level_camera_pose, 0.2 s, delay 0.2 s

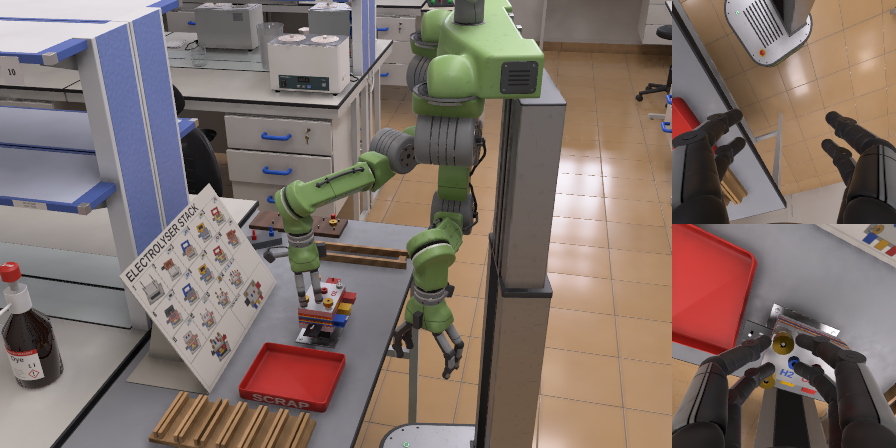R -97 955 1414, 7 100 1, -14 0 99, 26, tips 18 -21 146, 18 21 147, -18 19 146, -18 -19 146. L 154 946 1161, 0 100 0, 79 0 -62, 93, tips 18 54 147, 18 -54 147, -18 -55 146, -18 55 147. Base. Camera 1076, -2 48 88, 100 4 0
R476739604507600501486500599026t500500500i500500500m500500500r500500500 L539736540500600500579500438093t500500500i500500500m500500500r500500500 B500500500

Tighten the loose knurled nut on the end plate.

R473739605505600505420500560026i500501500m500502501r500498501 L538736540500600500579500438093i500499500m500499500r500501500
